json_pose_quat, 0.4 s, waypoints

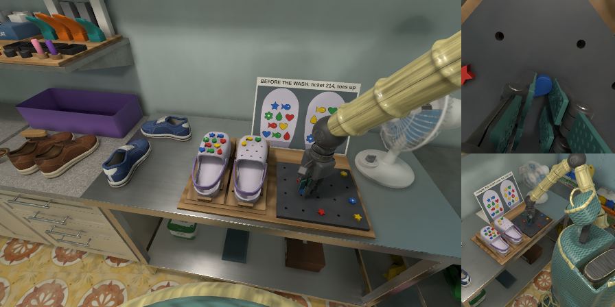R 633 -38 62, 0 0 -100, 73 69 0, 16. Base. Camera 128 32 614, 68 29 -67, 39 -92 0
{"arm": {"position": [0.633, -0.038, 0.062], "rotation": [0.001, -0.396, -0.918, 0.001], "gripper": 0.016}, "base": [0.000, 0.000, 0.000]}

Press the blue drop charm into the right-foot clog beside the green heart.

{"arm": {"position": [0.640, -0.002, 0.132], "rotation": [0.002, -0.218, -0.976, 0.001], "gripper": 0.011}, "base": [0.000, 0.000, -0.001]}
